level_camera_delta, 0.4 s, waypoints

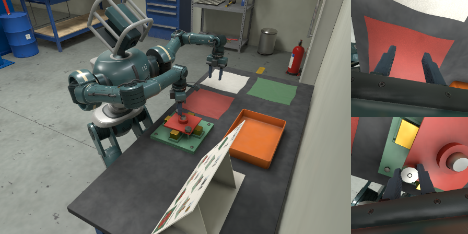R 14 736 1076, 0 100 -1, 13 -1 -99, 29. L 226 707 1378, -4 100 -7, 87 0 -49, 50. Base. Camera 819, 0 58 81, 100 1 0

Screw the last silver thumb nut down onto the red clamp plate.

R500500500500506500472 L500500500 B500500500
